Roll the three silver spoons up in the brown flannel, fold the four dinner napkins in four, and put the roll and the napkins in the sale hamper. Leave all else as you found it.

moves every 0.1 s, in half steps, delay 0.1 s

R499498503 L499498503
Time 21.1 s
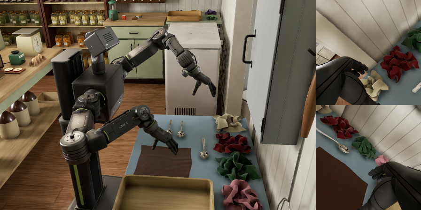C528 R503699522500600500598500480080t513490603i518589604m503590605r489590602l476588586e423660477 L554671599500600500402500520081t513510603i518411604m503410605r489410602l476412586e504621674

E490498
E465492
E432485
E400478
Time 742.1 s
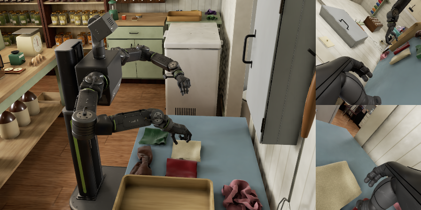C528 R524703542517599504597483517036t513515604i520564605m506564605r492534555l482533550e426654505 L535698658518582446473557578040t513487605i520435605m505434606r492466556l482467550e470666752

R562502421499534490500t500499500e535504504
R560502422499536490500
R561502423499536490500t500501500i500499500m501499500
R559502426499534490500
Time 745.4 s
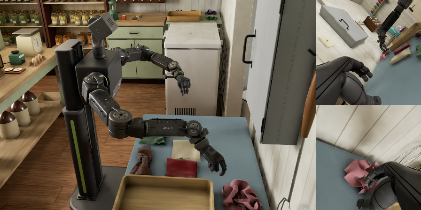C528 R556711499510599491571487431032t513517604i520562605m506562605r492534555l482533550e459661516 L535698658518582446473557578040t513487605i520435605m505434606r492466556l482467550e470666752

hold
hold
R498500500500502502500
hold
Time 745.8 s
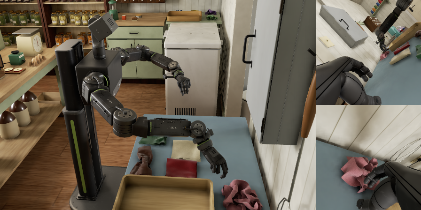C528 R557712498507599492565489425032t513517604i520562605m506562605r492534555l482533550e463661518 L535698658518582446473557578040t513487605i520435605m505434606r492466556l482467550e470666752

hold
R498498500
R500498500t500498500i500502500m500501500
R504498499497500496500
R512500500493500495500t500497500i500503500m500502500
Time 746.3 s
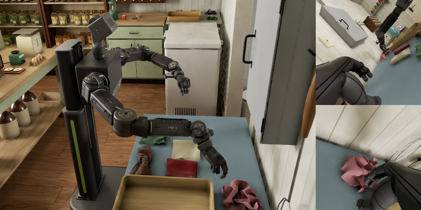C528 R557712498506600492565490425032t513517604i520562605m506562605r492534555l482533550e463661518 L535698658518582446473557578040t513487605i520435605m505434606r492466556l482467550e470666752

R518502500489500491500m500502500
R524502501487500490500t500498500i500502500m500503500
R528504500486500486500t500498500i500502500
R532504500484500486500t500498500i500502500m500502500
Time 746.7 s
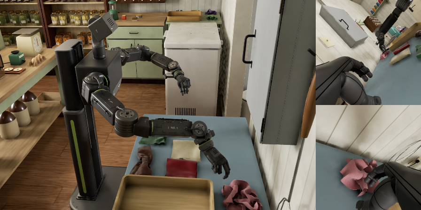C528 R560713497510599488564485425038t512514604i520565605m506565605r492534555l482533550e465662520 L535698658518582446473557578040t513487605i520435605m505434606r492466556l482467550e470666752

R532506498484500486500t500497500i500503500m500503500
R532506500486500488500i500502500
R526508499489500489500t500497500i500503500m500503500
R522508499491500491500
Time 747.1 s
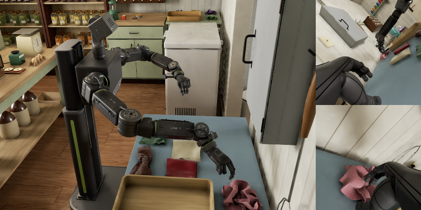C528 R565714497516597480563474427043t512512604i520568605m506568605r492534555l482533550e468664522 L535698658518582446473557578040t513487605i520435605m505434606r492466556l482467550e470666752

R518510498t500498500
R516512496495500495500
R513518494
R511522492
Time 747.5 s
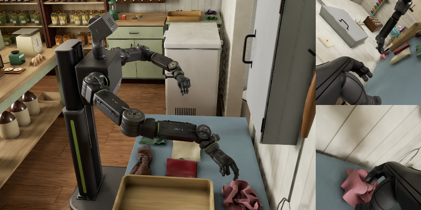C528 R569715496520595477562469428047t512509604i520570605m506569605r492534555l482533550e470665525 L535698658518582446473557578040t513487605i520435605m505434606r492466556l482467550e470666752

R509524491498500498500
R507526491t501499500i500501500m500501500
R507526491
R505526491t500499500
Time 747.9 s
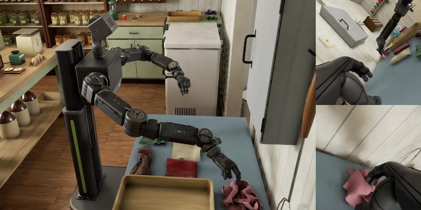C528 R571719495521595476562468428048t512509604i520570605m506570605r492534555l482533550e473667528 L535698658518582446473557578040t513487605i520435605m505434606r492466556l482467550e470666752

R503522494
R501518494
hold
hold
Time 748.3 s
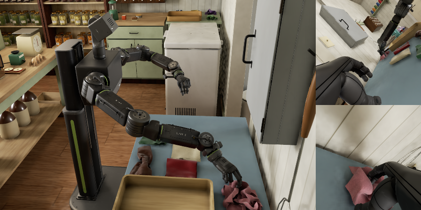C528 R572723494521595475562468428049t513508604i520570605m506570605r492534555l482533550e475669531 L535698658518582446473557578040t513487605i520435605m505434606r492466556l482467550e470666752

hold
hold
R498500500t500502500i500498500m499498500
R498502500t500505500
R498502500502500502500t500502500m500498500
